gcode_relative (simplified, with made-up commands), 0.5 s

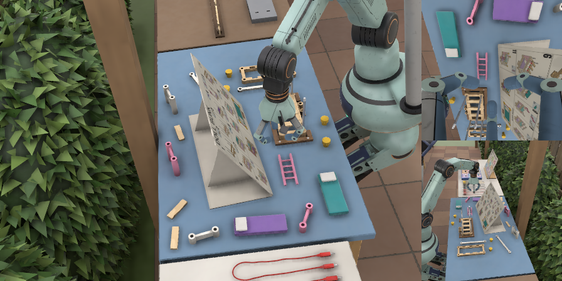R 354 395 201, -1 -2 -100, 87 -49 0, 44, tips 0 -30 133, 26 15 132, -26 15 133. Base. Camera 520 1328 1164, 1 -70 -71, -99 8 -10

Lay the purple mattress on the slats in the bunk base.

G91 G1 X33.2 Y103.6 Z-32.5 A0.6 B0.1 C-32.6 S44.2
